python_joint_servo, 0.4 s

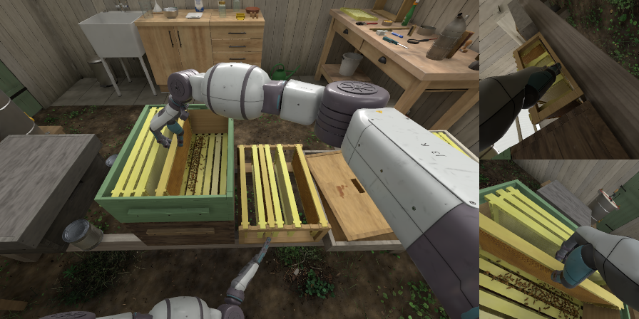R joints 105 6 -91 72 94 -55 -31, 737 258 907, 5 -8 -100, -2 100 -8, 18, tips 22 34 153, 32 71 155, 7 72 154. L joints 38 27 -91 87 -84 -67 29, 464 2 552, 94 33 -3, -33 94 7, 35, tips 72 -128 92, 37 -177 120, 7 -190 126. Torso joints 463. Base. Head 0 49. Camera 203 0 1419, 66 0 -75, 0 -100 0
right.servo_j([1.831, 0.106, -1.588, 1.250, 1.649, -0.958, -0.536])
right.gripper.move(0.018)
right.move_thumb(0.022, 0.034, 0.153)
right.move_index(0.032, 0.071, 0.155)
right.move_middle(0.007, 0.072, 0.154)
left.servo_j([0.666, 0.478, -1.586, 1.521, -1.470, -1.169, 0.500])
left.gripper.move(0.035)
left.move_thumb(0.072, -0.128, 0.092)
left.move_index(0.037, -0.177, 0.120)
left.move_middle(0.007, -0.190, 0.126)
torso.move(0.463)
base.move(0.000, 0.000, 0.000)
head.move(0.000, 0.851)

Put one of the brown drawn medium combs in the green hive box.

right.servo_j([1.834, 0.117, -1.585, 1.263, 1.648, -0.962, -0.533])
right.gripper.move(0.020)
right.move_thumb(0.023, 0.034, 0.153)
right.move_index(0.032, 0.073, 0.155)
right.move_middle(0.007, 0.074, 0.155)
left.move_middle(0.006, -0.189, 0.127)
